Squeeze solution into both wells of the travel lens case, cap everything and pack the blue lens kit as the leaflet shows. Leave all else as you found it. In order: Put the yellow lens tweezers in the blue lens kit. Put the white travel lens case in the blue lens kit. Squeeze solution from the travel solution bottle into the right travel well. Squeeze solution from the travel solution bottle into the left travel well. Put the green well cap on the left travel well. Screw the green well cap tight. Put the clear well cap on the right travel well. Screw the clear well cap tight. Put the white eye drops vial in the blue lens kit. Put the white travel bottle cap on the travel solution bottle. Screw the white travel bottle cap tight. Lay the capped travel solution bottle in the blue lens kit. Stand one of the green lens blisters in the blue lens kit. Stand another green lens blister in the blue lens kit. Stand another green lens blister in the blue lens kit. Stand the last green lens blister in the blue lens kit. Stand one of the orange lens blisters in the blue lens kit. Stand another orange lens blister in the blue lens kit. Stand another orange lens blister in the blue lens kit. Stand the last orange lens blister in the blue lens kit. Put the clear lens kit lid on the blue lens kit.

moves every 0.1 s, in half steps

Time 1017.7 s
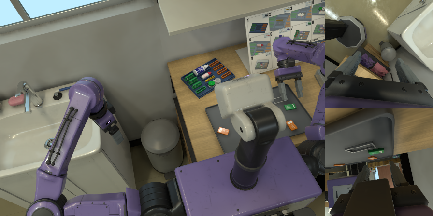C555 R605742416508554416600500510056e617669391 L429688361500600501431499573093e396674294

hold
R499512498500500500496
R497524495502498499500
R498538492
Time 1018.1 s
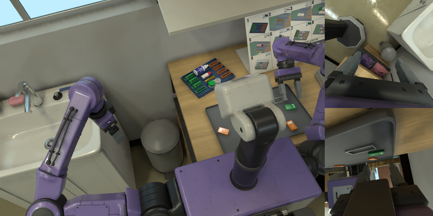C555 R605744416508555417599500510052e617670392 L429688361500600500431500573093e396674294

R500544491
R501540493
R500530496
R499516498500500500500
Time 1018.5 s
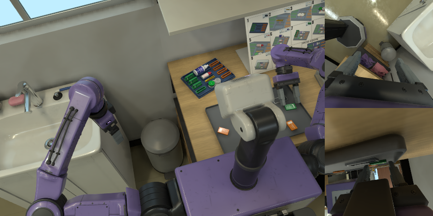C555 R605751414509555417599500511052e618674392 L429688361500600500431499573093e396674294

hold
hold
hold
R500500500500500500496
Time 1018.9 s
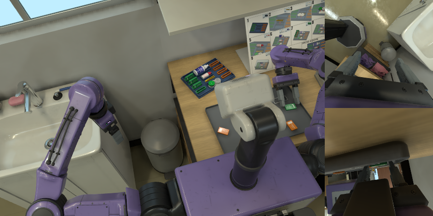C555 R605752414509555417599500511052e617675393 L429688361500600500431499573093e396674294

hold
R500500500500500500496
hold
R500498500500500500496
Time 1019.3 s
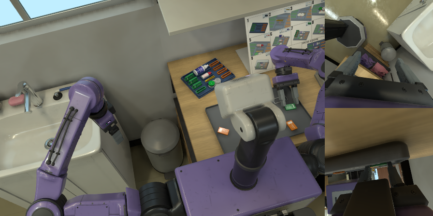C555 R605752414509555417599500511044e617675393 L429688361500600500431500573093e397674294

hold
hold
hold
R500482500
